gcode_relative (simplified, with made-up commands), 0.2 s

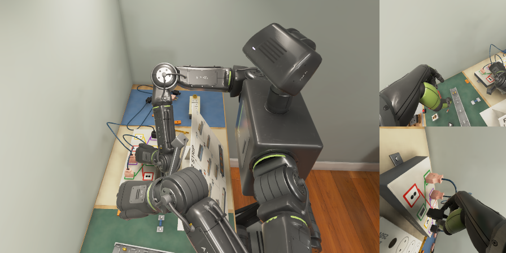R 440 -137 909, 1 -78 -62, 100 -1 3, 10, tips 16 30 123, 16 65 125, 6 45 63, -10 43 56, -22 42 51. L 368 249 1201, 1 -32 -95, -100 5 -3, 29, tips 15 -16 124, 15 -77 125, 6 -43 74, -10 -40 66, -22 -39 60. Base. Camera 246 577 1768, 2 -72 -70, -100 -4 1

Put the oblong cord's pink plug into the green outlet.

T1 G91 G1 X-0.1 Y0.0 Z-2.0 A0.0 B0.0 C0.3 S0.0
T2 G91 G1 X0.0 Y0.0 Z0.0 A0.0 B0.0 C0.0 S29.1
